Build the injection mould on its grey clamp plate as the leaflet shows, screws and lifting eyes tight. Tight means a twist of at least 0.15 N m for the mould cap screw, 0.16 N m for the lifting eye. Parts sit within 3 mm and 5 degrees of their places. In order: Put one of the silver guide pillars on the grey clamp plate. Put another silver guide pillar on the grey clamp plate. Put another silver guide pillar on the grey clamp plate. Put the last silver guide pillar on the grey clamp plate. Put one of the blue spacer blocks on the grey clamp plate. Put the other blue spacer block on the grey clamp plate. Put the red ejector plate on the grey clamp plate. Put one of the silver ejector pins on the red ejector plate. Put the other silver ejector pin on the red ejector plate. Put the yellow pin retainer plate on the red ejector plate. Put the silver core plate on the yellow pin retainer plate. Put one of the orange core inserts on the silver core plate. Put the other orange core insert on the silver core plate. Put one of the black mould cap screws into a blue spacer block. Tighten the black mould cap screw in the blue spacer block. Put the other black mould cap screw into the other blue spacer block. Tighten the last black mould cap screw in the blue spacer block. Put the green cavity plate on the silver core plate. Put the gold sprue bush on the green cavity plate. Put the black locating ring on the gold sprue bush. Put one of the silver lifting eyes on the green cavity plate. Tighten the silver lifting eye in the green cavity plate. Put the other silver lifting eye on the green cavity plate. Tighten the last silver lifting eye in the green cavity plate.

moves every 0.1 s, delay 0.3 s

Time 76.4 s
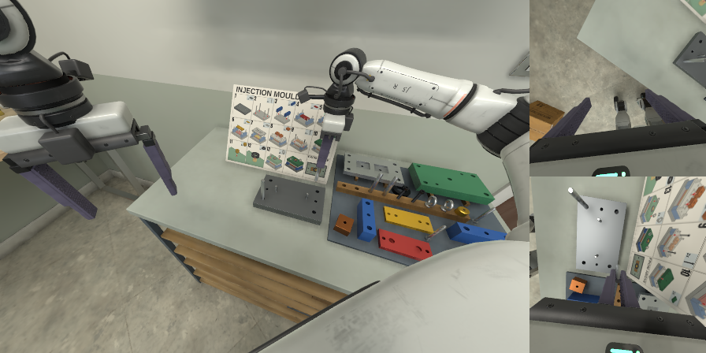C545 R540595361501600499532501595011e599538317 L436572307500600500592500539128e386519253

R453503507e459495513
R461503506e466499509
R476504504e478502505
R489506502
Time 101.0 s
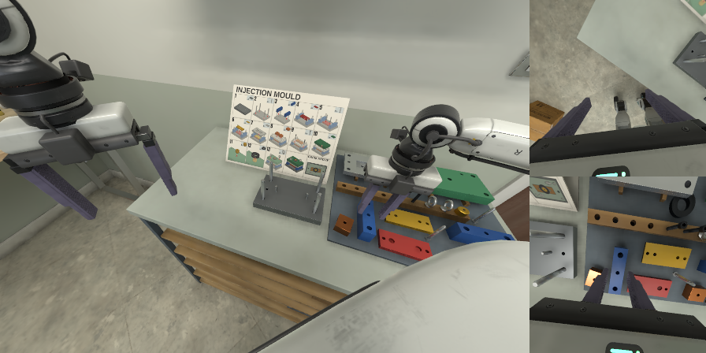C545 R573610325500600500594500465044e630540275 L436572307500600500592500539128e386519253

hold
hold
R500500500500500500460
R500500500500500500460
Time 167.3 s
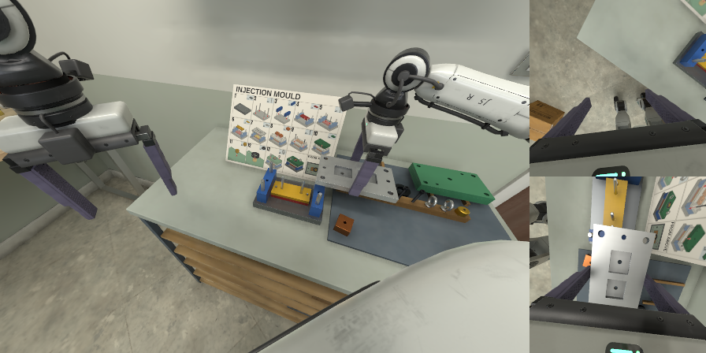C545 R559592343500600500534500594120e618538298 L436572307500600500592500539128e386519253

R451497512
R458497513
R466497511
R479501506500499500500
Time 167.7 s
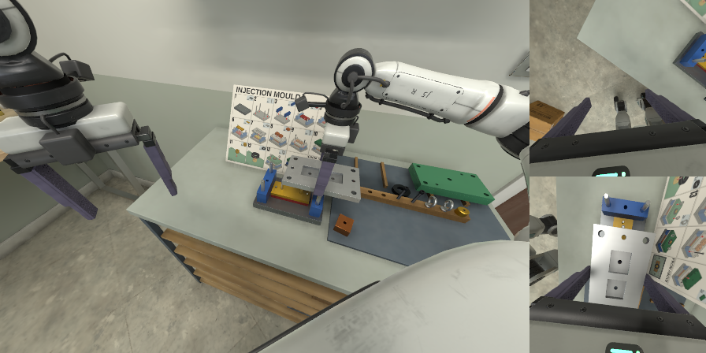C545 R536592344500600500533500594120e603536314 L436572307500600500592500539128e386519253

R491503503
R498502501
hold
hold
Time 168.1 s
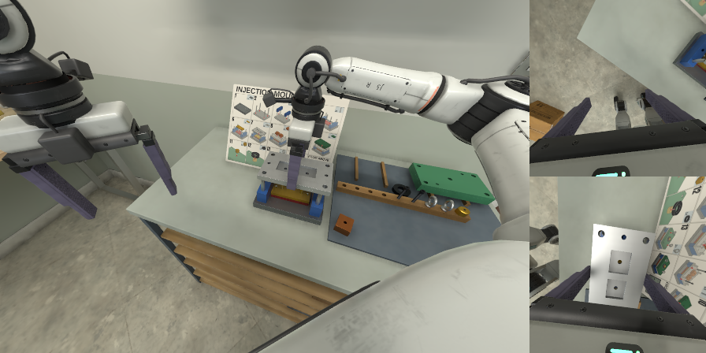C545 R521593349500600499533500595120e590535322 L436572307500600500592500539128e386519253

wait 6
R500496499
hold
hold
hold
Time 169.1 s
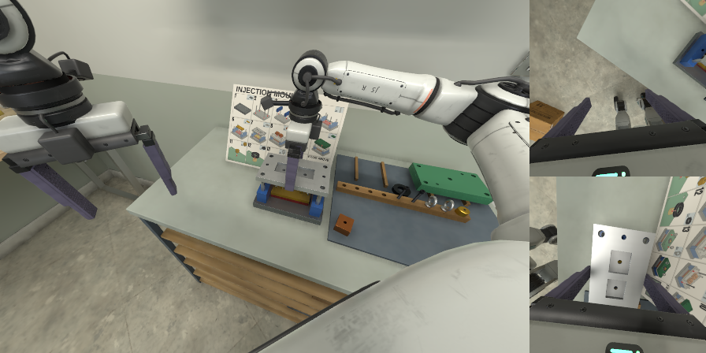C545 R521594349500600499532500595120e590536322 L436572307500600500592500539128e386519253

R500501500
R500504500
R500506499
R500506499
R500510500
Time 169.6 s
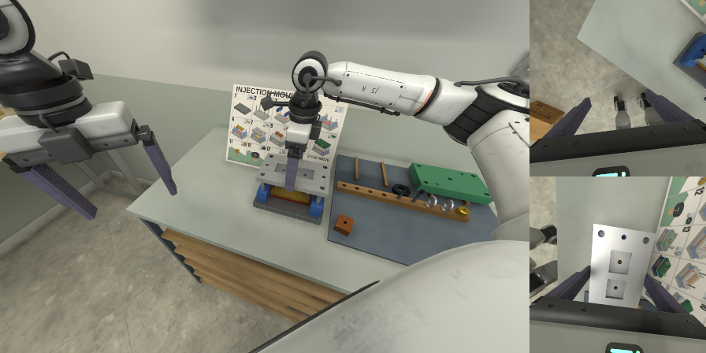C545 R521594349500600500532500595120e590536322 L436572307500600500592500539128e386519253

R500514500
R500516499
R500514499
R500510500
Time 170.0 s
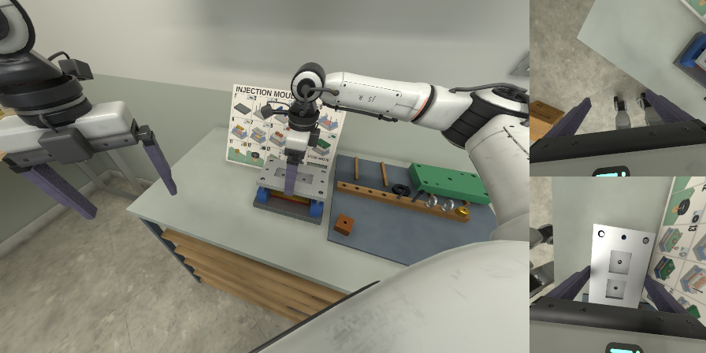C545 R521600349500600500532500595120e590538322 L436572307500600500592500539128e386519253

R500505500
hold
hold
hold
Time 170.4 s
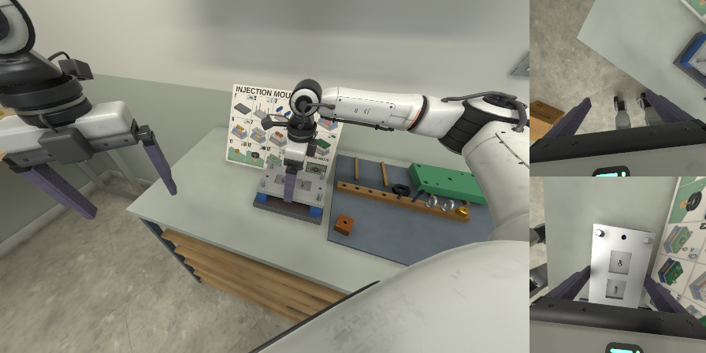C545 R521607349500600500532500595120e590541322 L436572307500600500592500539128e386519253

R500501499500500501510
hold
hold
hold
hold
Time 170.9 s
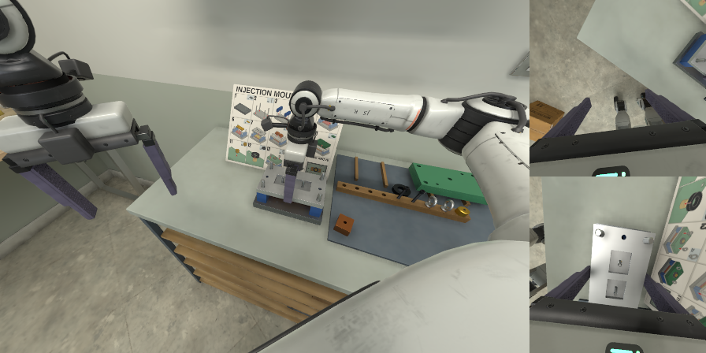C545 R521607349500600500532500595120e591541322 L436572307500600500592500539128e386519253

R500500500
hold
hold
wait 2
R500500501
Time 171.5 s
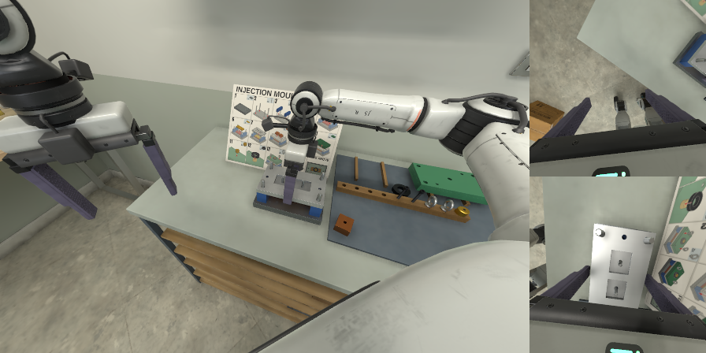C545 R521607349499600500532500595128e591541322 L436572307500600500592500539128e386519253

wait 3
R500494500
R500486499
R503474497500497499500
R509465493500491499460
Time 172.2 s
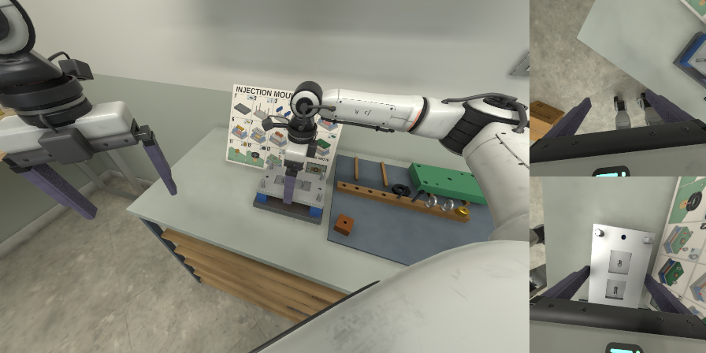C545 R521607350500600500532500595128e591541322 L436572307500600500592500539128e386519253

R518463486500481500460
R528468479500471500460
R533477475499466500500e532493479
R534487473499464500460e532496476
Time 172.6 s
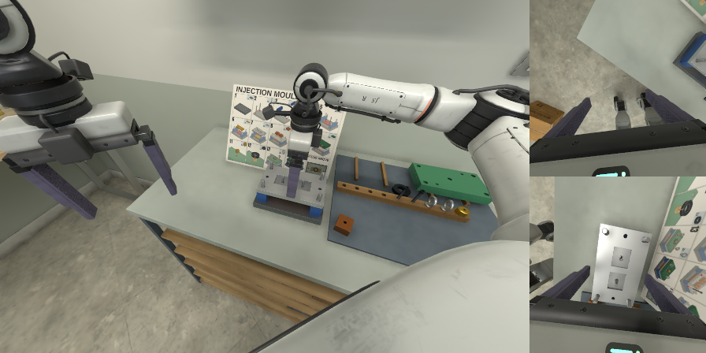C545 R523597348500600500526500597128e592538321 L436572307500600500592500539128e386519253

R535495472499463499468
R535501473499463499500
R535508473499464499500
R533515474499465499500
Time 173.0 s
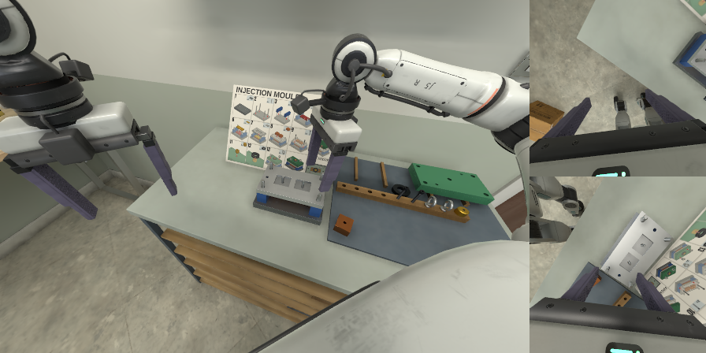C545 R536587338499600501477499597088e605535312 L436572307500600500592500539128e386519253

R527525478499471500500
R520533485500478500500
R511539492500487499500
R504540497
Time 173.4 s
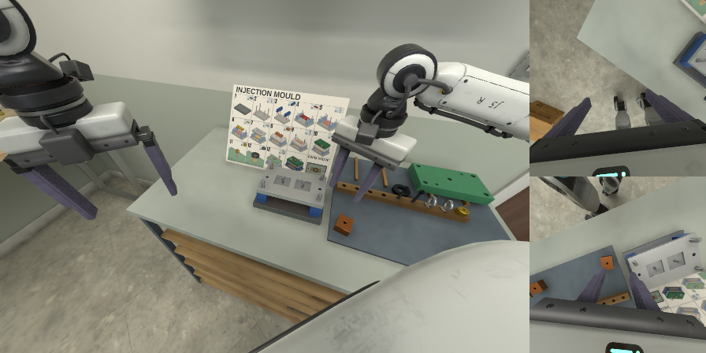C545 R551590326500600500430500571056e619538298 L436572307500600500592500539128e386519253

R501531499
R500519500
R500508500
R500502500
